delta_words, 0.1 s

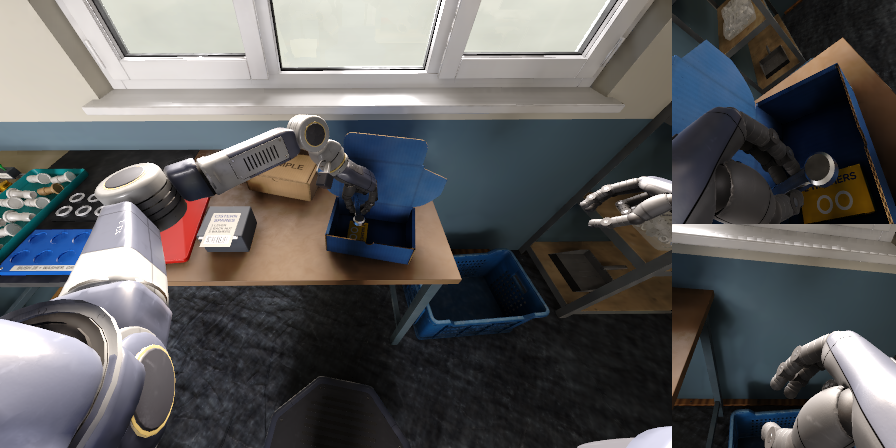R 518 360 327, -44 86 24, 34 -9 94, 29, tips 14 25 124, 24 69 126, 6 69 125, -10 40 66, -22 39 59. L 58 458 434, 0 100 -1, -100 0 -8, 11, tips 15 -33 124, 23 -59 125, 6 -59 125, -10 -43 56, -22 -42 51. Base. Head 10 50. Camera 576, 0 77 64, 100 0 0

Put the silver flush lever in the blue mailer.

R right 0 close 1t500500500i500500500m500500500r500500500l500500500 L right 43 down 8 near 6 cw 10 close 11t501486496i499507497m500506497r500500500l501501501 B500500500 E500500
